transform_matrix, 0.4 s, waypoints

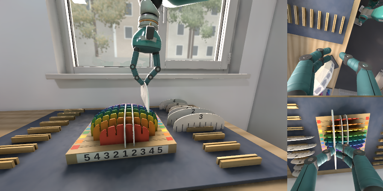R 516 86 199, -3 7 -100, -32 94 8, 0, tips 0 -8 145, 12 8 146, -12 7 147. L 243 477 259, 5 2 -100, -90 -44 -6, 20, tips 0 19 145, 12 -18 147, -12 -18 147. Base. Head 12 12. Camera 189 19 219, 96 20 -21, 21 -98 0
right matrix: -0.947 -0.319 -0.028 0.516 -0.320 0.945 0.072 0.086 0.003 0.077 -0.997 0.199; gripper: 0.000; thumb: 0.000 -0.008 0.145; index: 0.012 0.008 0.146; middle: -0.012 0.007 0.147
left matrix: 0.441 -0.896 0.054 0.243 -0.897 -0.441 0.023 0.477 0.003 -0.058 -0.998 0.259; gripper: 0.020; thumb: 0.000 0.019 0.145; index: 0.012 -0.018 0.147; middle: -0.012 -0.018 0.147
base: 0.000 0.000 0.000
head: 0.207 0.208

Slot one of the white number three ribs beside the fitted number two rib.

right matrix: -0.944 -0.328 -0.026 0.516 -0.329 0.942 0.073 0.105 0.000 0.078 -0.997 0.186; thumb: 0.000 0.000 0.141; index: 0.012 0.001 0.143; middle: -0.012 0.001 0.144
left matrix: 0.441 -0.896 0.054 0.244 -0.897 -0.441 0.022 0.476 0.004 -0.058 -0.998 0.259
